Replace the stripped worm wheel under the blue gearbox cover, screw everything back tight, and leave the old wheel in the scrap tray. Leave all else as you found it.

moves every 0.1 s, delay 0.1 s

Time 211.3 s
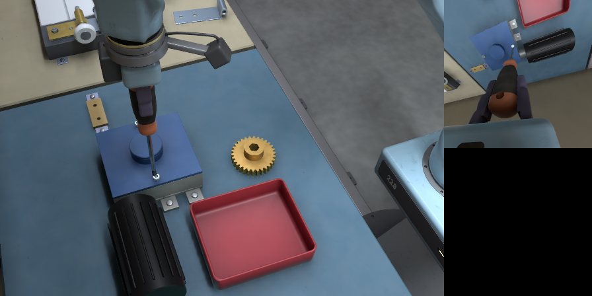C552 R478616355498600500514500401033e558568378

R492500502500555500500
R493499504499555501500
R494500505499556501500
R495500507499557500500
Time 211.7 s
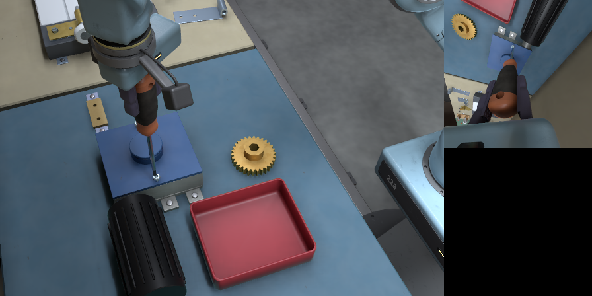C552 R474616356498600501436500423033e555571373

R496500507499557500500
R498500508500557500500
R500500508500556500500
R501500508499555500500
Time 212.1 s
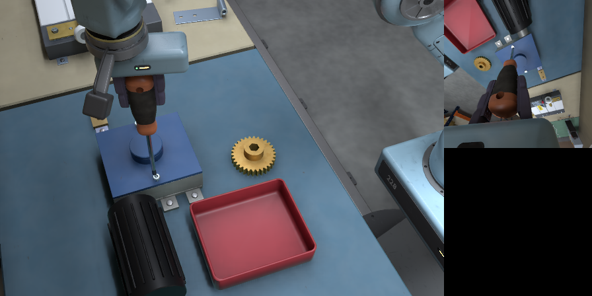C552 R473616359500600502400500499033e553573369

R503499508499555500500
R505499507500554500500
R506500506500554500500
R507500504499553501500e507495495
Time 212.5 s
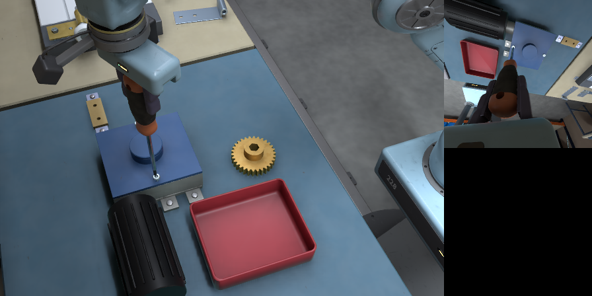C552 R474616362502600501432500573033e554573367

R507500503500550501500e508495495
R505504502500531500500e505497495
R501508500500509500500
R498506500500488500500
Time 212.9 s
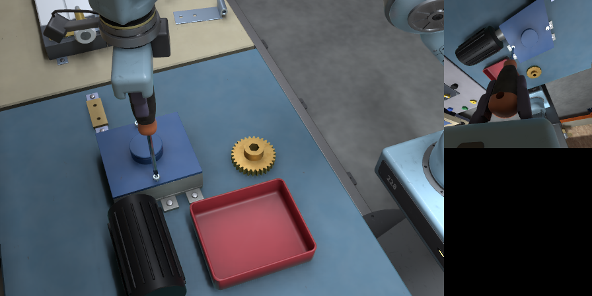C552 R476617363502600500493500600033e557571364

R496502499500472500500
R494502497500459499500
R493502496501450500500
R494502494500445500500
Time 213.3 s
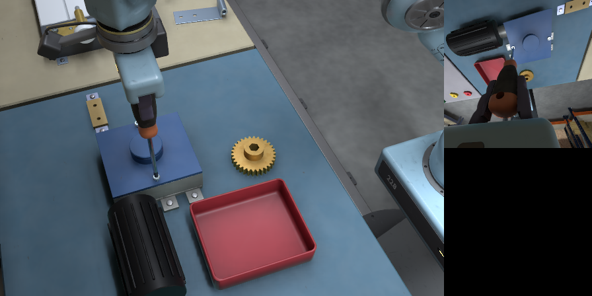C552 R475618363501600501458500591033e556572366

R494502493500443500500
R496502492500443500500
R497502492500442500500
R499502492500443500500
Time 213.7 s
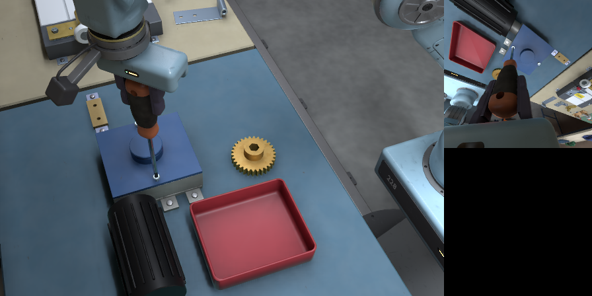C552 R473618360500600502405500530033e554573369

R501502492501443500500
R503502492501442500500
R504502494500442500500
R505502495500443500500
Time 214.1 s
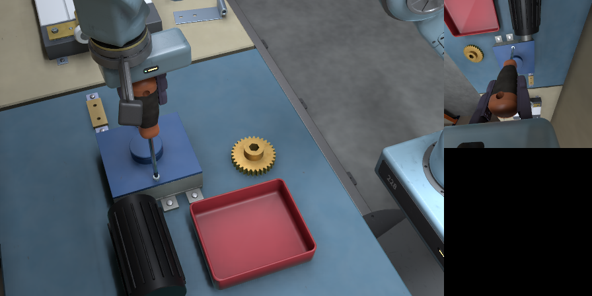C552 R474618357499600502415500448033e554572371

R506502496500444500500
R506503497501444500500
R506502499500445500500
R507502501500445500500
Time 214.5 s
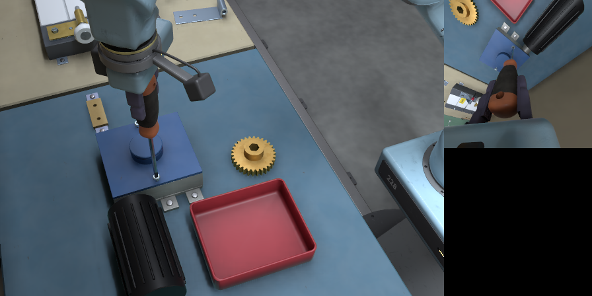C552 R477618355499600501481500402033e557569375

R506503502500446500500e505494516
R506503503500447500500e504495517
R504503505500447500500e503497515
R503503506500447500500
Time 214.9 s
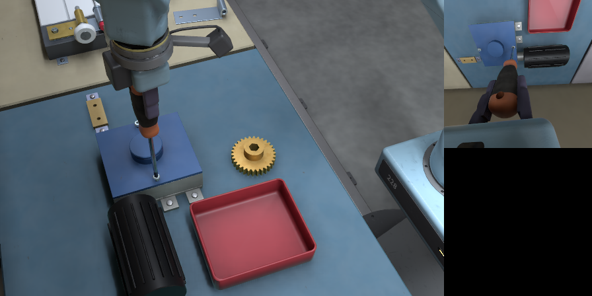C552 R480618356499600500557500418033e559566381

R502503507500447500500
R501503507500448500500
R500503507500453500500
R499503504500470500500
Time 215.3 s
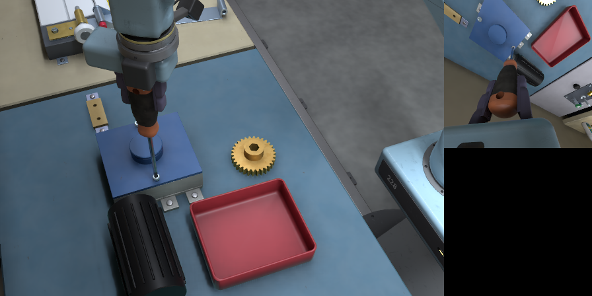C552 R481618359500600499598500481033e559566386

hold
R499503500
R499503500499499500500
hold
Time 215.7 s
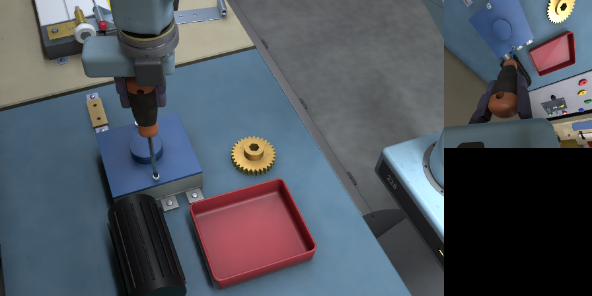C552 R481618360500600499600500507033e559566387

R499502500
R499498500
R499494499500503500500
R500494497500520501500
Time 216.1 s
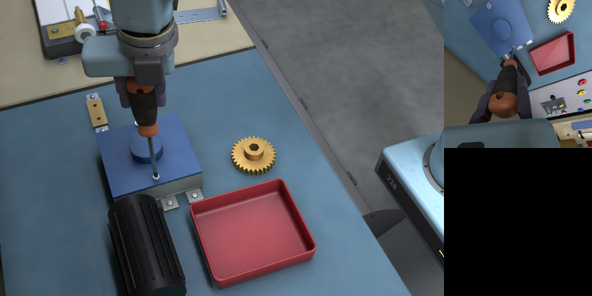C552 R481617360500600498600500507033e559566388

R500497494499539501500
R499499493499548500500
R497499493500551500500
R496500493500552500500
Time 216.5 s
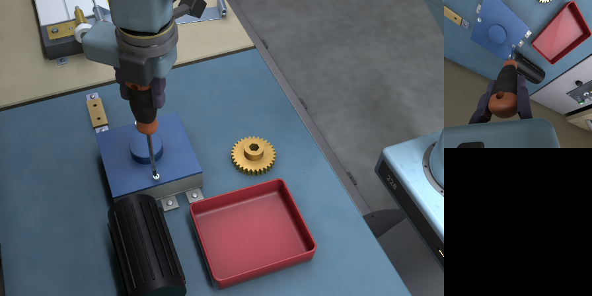C552 R481616358499600498591500459033e559566384

R495500494500551500500
R493500496499552500500
R493500497499553501500
R492499498500554501500
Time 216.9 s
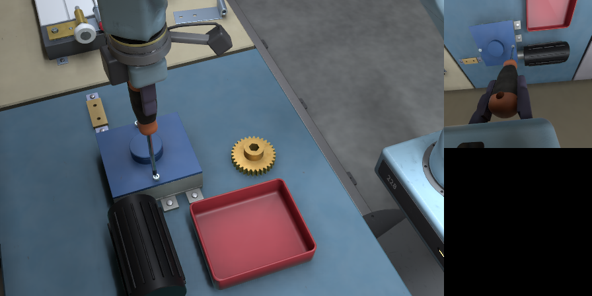C552 R479616355498600499536500407033e558567379

R492499500500554500500
R492500502499554500500
R493500504499555500500e493507495
R494500504499556500500
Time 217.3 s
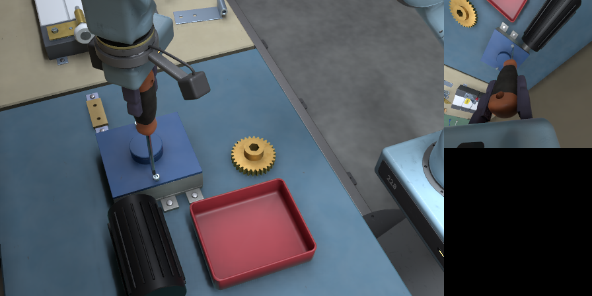C552 R475616355498600501456500410033e556570374

R494500507500557500500
R497499507500556500500
R498500508499557500500
R499500508499556501500
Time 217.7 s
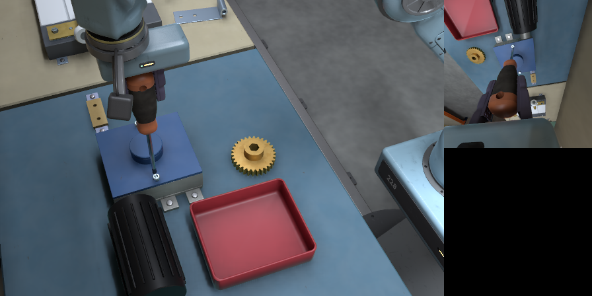C552 R473616358500600502403500475033e553572371

R501500508500556501500
R503499507500555500500
R504500507499554500500
R506500506499553500500
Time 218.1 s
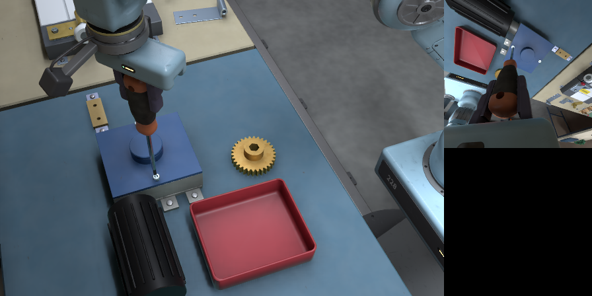C552 R473616361501600502417500556033e554573368

R507499505499553500500
R507500503500553500500
R505500502500536500500
R502499500500514501500
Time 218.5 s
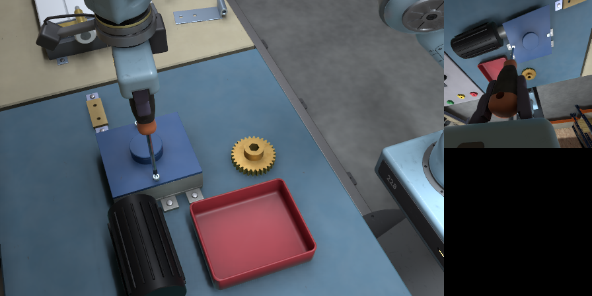C552 R476616363502600500483500599033e556572364

hold
R500500500500500500500
hold
R501500500
R502500500
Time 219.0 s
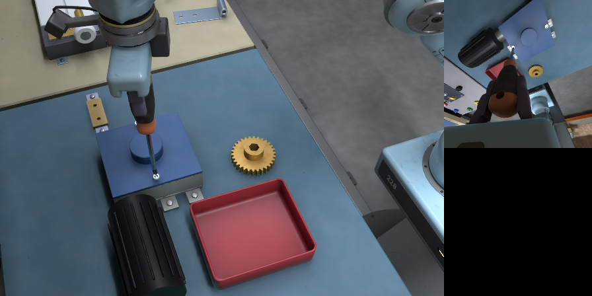C552 R476616363502600500496500600033e557571364

R501504500
R500509500500499500500
R499508499500489500500
R497504499500476500500
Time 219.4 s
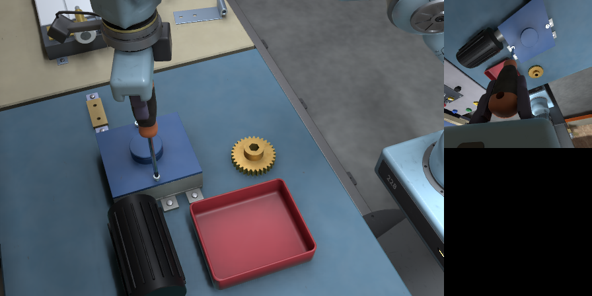C552 R477618363501600500493500600033e558571363

R494504498500462499500
R493504497501452499500
R494504495501447499500
R495504494501446499500
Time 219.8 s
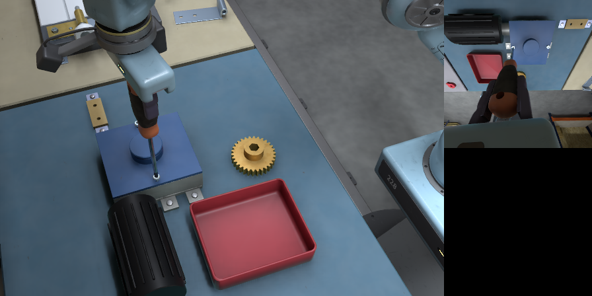C552 R474618362501600501438500578033e556571366

R495504493500445499500
R497504493500444499500
R499504492501443499500
R500504492501443500500e500498510
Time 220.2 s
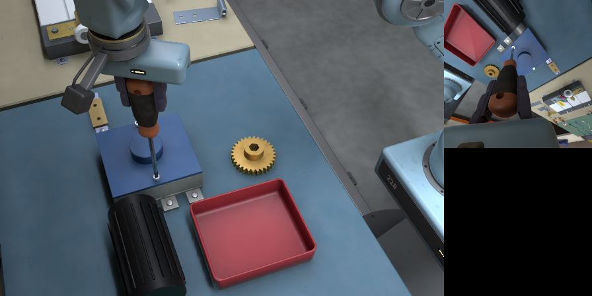C552 R473618359500600501400500507033e554572369

R502504492500443499500
R503504494500444499500
R505504494501444500500
R506504496500445500500
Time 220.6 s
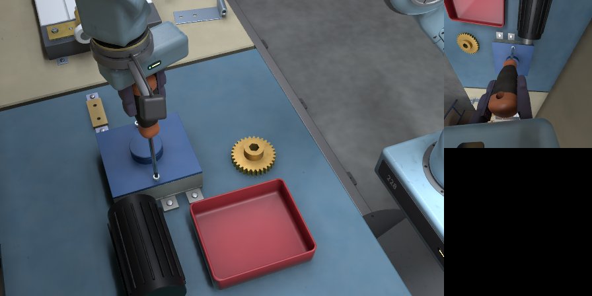C552 R474618356499600501429500429033e555571373

R506504497500445500500
R507504498500445499500
R507504500500446500500
R507504502500447500500
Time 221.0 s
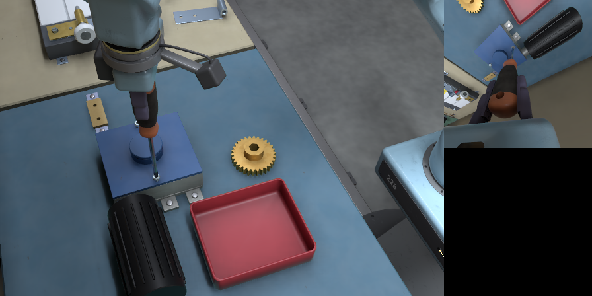C552 R478618355499600500504500400033e557569377

R506504503500448500500
R505504504500447499500
R504504505500447499500
R504504506500448499500
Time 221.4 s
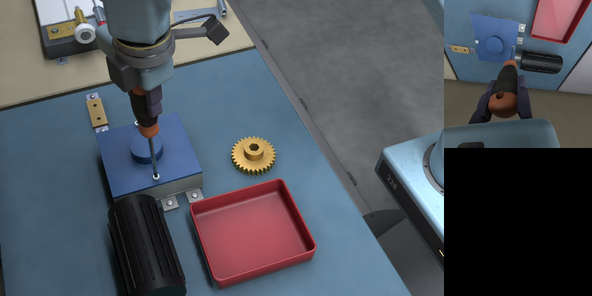C552 R480618357499600499574500433033e559567381

R503504507500449500500e500500516
R501504507500451499500e498502516
R500504505500465499500
R500504502499485499500
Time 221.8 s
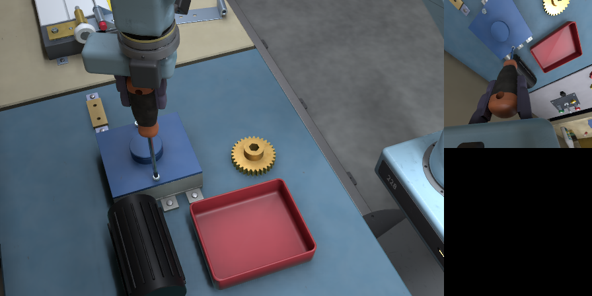C552 R481618359500600499600500499033e559566387

R500504501
R499504500500499499500
hold
R500504500
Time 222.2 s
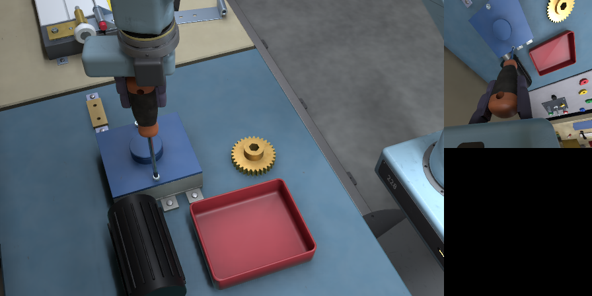C552 R481618360500600499600500506033e559566388

hold
R500500500
R500496500
R500490500500501500500
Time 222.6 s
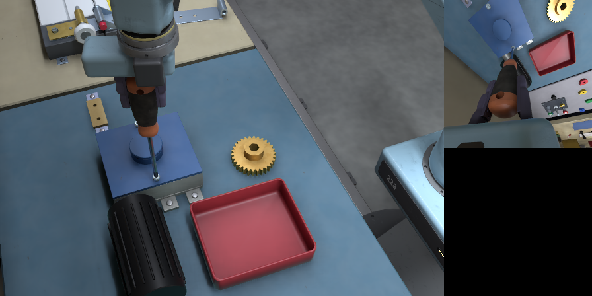C552 R481617360500600499600500506033e559566388

R500485500499502500500
R500484501500511500500
R499484502500523500500
R497488502500536500500
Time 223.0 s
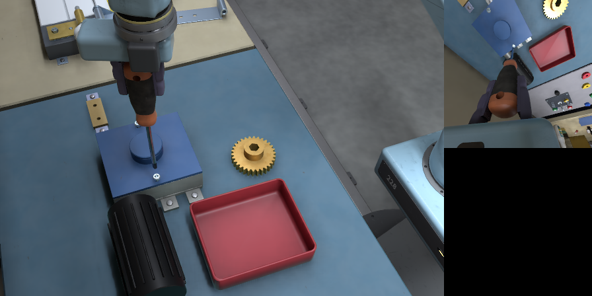C552 R481611360500600499600500494033e559566387

R495495503500547500500
R493500504500553500500
R492501505500554500500
R490501506500555500500
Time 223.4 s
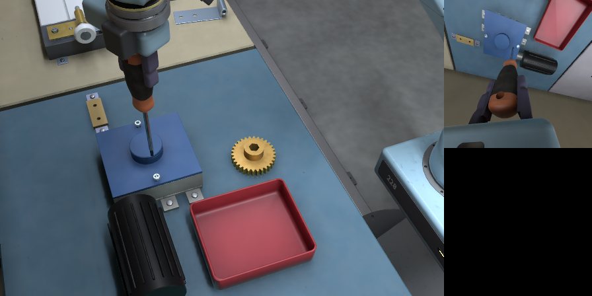C552 R479609362500600499571499430033e558567384

R489502507500555500500
R489501509500555500500
R489501510500554500500
R488501512500555500500
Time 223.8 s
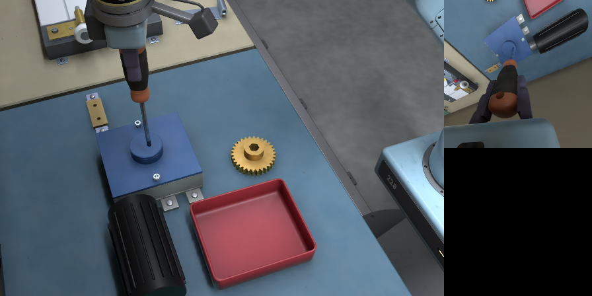C552 R474610365499600500496500400033e554570380

R488501514500556500500
R489501515499555500500
R490501517499554500500
R492502520498552499500
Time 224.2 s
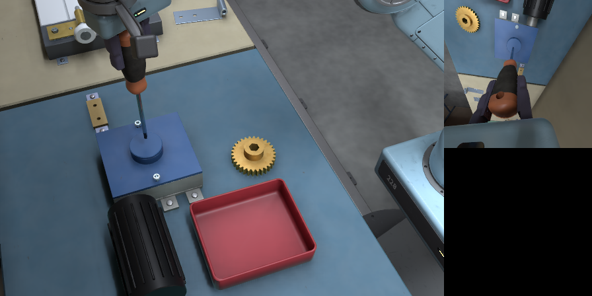C552 R469610371500600500422500437033e549575379

R494503525496550499500
R497504536491544499500
R501505548485538500500e508491535
R505507554481534503500e520482540
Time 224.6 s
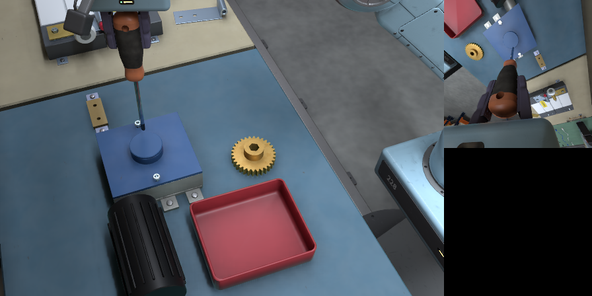C552 R466612384500600490400500503033e546578383

R510509555480532506500
R514511547481529508500
R518512540483527509500
R520513534485525510500
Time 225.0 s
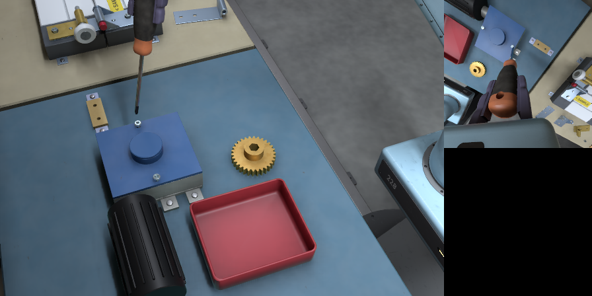C552 R470617406480592466413500549033e557569399

R521514528487524511500
R521516523488524513500
R521517519489523513500
R519518514491520512500
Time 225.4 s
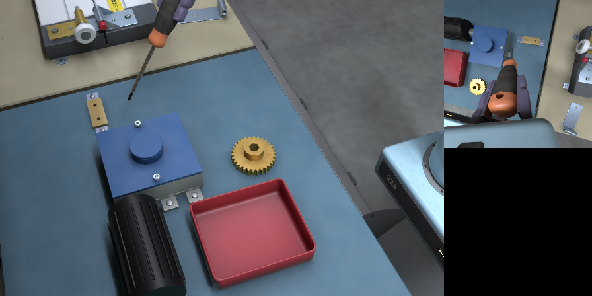C552 R479623418451578461437499578033e572559403

R516519509494518511500e523490503
R515519506495517510500
R513529506496514508500
R510542504497510506500
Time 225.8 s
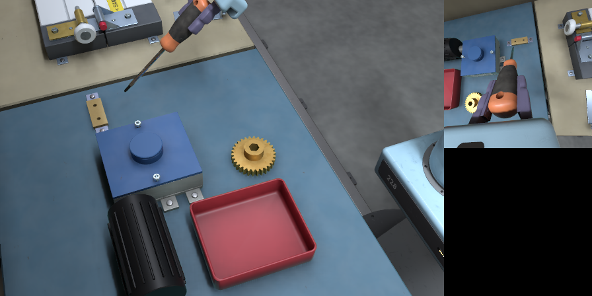C552 R486632423430566471461500592033e582555404

R508546504498505504500
R510541504
R511536504
R513535504
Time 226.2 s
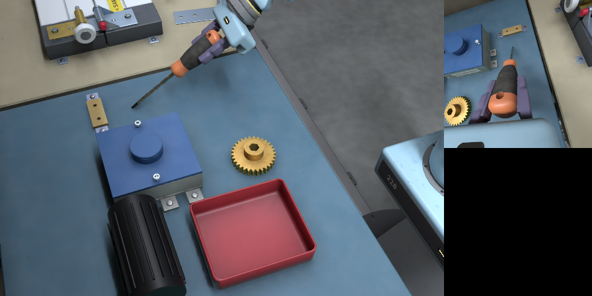C552 R491650425423559474468500595033e577558410

R512540503
R509541501
R507532500
R505527501
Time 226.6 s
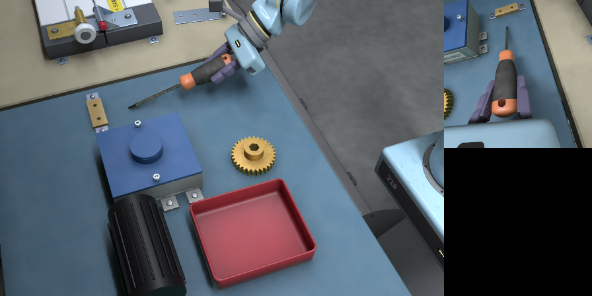C552 R496664426424560475468500595034e571563415

R503520500
R502513500
R501508500
hold
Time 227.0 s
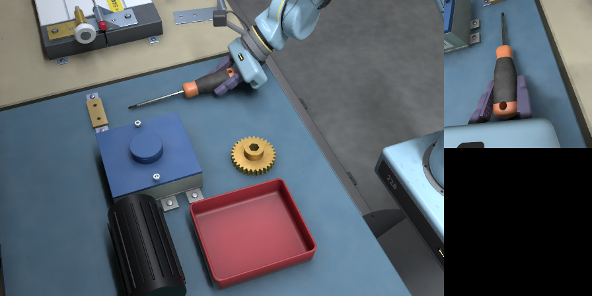C552 R497671427424559474468500595034e566567418

hold
R500500500500500500500
hold
hold
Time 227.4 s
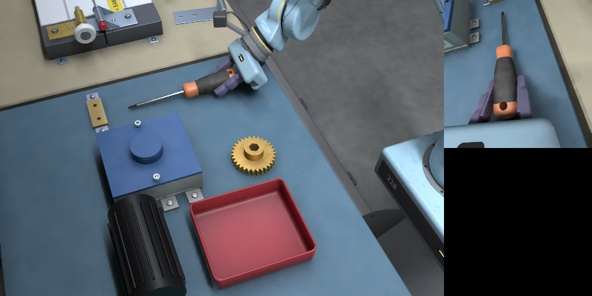C552 R497671427424559474468500595033e565568419

hold
R500500500
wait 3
R500500500500500500513
hold
